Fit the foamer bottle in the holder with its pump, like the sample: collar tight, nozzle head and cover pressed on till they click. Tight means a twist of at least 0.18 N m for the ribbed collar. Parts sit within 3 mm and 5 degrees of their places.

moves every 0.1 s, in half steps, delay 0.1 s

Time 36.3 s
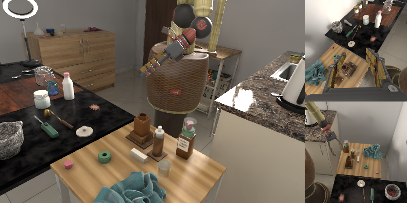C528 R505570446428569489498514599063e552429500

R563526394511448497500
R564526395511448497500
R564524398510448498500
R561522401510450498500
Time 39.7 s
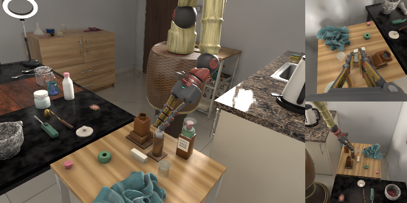C528 R519600404444573461443501582013e555453473

R497498503500500500496
R497498503500500500504
hold
hold
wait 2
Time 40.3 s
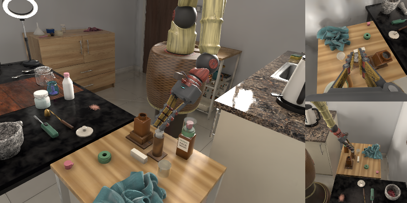C528 R519600404444573461443501582013e554453473

hold
R499470501
R499440501
R499414501
R497402503
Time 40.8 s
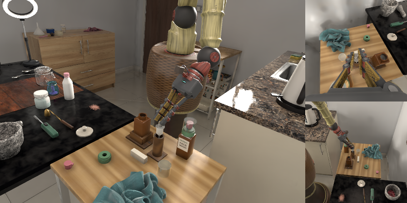C528 R520590404444573460443501582013e554445479

R496396504500502500500
R490396510501506501500
R468412539501512501500
R446432571501516501500
